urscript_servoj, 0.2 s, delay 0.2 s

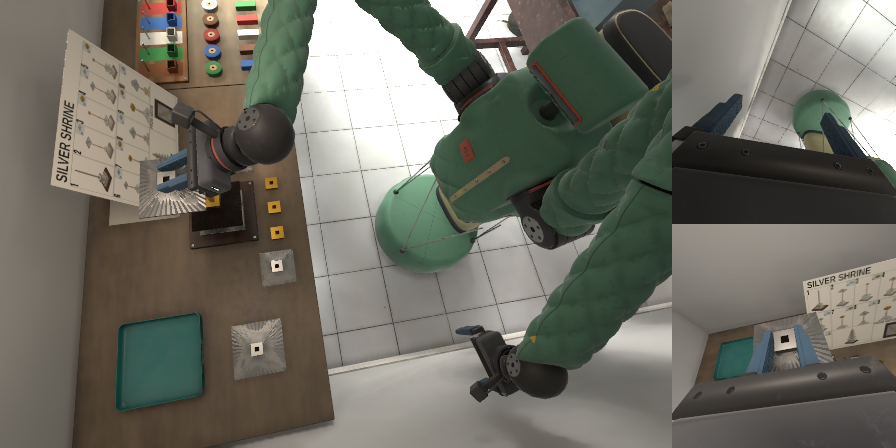R joints 128 28 -108 95 -118 76 83, 916 -85 377, 86 -20 -47, -22 -97 0, 29. L joints 167 -11 141 137 26 43 123, 440 456 131, 0 0 -100, 0 -100 0, 110. Torso joints 379. Base. Camera 772 230 880, -19 -25 -95, -92 38 9
servoj([2.2406, 0.4945, -1.8810, 1.6660, -2.0651, 1.3276, 1.4524]) # right
rq_move(188) # right
servoj([2.9139, -0.2003, 2.4525, 2.3861, 0.4485, 0.7479, 2.1451]) # left
rq_move(0) # left
set_torso([0.379])
set_base([0.000, 0.000, 0.0000])

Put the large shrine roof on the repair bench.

servoj([2.1595, 0.4125, -1.9169, 1.6784, -2.1523, 1.3255, 1.5885]) # right
rq_move(255) # right
servoj([2.9149, -0.1992, 2.4523, 2.3879, 0.4488, 0.7462, 2.1438]) # left
set_base([0.000, 0.000, 0.0002])
